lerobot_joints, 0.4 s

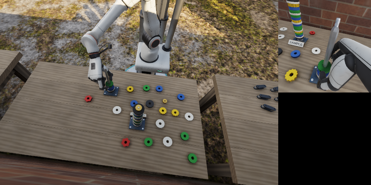R joints 56 7 119 36 67 -91, 456 -248 95, 5 43 -90, 99 -12 0, 28, tips 23 34 157, 23 101 160, 9 64 89, -14 60 80, -31 59 73. Torso joints 357. Base. Camera 922 -24 853, -49 -2 -87, -11 99 4
{"j1.pos": 55.6, "j2.pos": 7.3, "j3.pos": 119.1, "j4.pos": 35.5, "j5.pos": 67.5, "j6.pos": -90.8, "grip.pos": 20, "thumb_x.pos": 22.6, "thumb_y.pos": 33.6, "thumb_z.pos": 157.5, "index_x.pos": 22.8, "index_y.pos": 100.7, "index_z.pos": 159.8, "middle_x.pos": 9.2, "middle_y.pos": 64.1, "middle_z.pos": 89.1, "ring_x.pos": -13.8, "ring_y.pos": 60.0, "ring_z.pos": 79.6, "little_x.pos": -30.9, "little_y.pos": 59.2, "little_z.pos": 72.6, "t1.pos": 357.5, "forward.pos": 0.0, "left.pos": 0.0, "turn_left.pos": 0.0}

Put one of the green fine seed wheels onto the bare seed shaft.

{"j1.pos": 55.6, "j2.pos": 9.9, "j3.pos": 121.1, "j4.pos": 39.4, "j5.pos": 63.7, "j6.pos": -94.4, "grip.pos": 9, "thumb_x.pos": 23.6, "thumb_y.pos": 40.9, "thumb_z.pos": 155.9, "index_x.pos": 23.3, "index_y.pos": 93.0, "index_z.pos": 158.4, "middle_x.pos": 9.2, "middle_y.pos": 64.1, "middle_z.pos": 89.2, "ring_x.pos": -14.0, "ring_y.pos": 60.4, "ring_z.pos": 79.2, "little_x.pos": -30.4, "little_y.pos": 59.2, "little_z.pos": 72.6, "t1.pos": 357.5, "forward.pos": 0.1, "left.pos": 0.1, "turn_left.pos": 0.0}
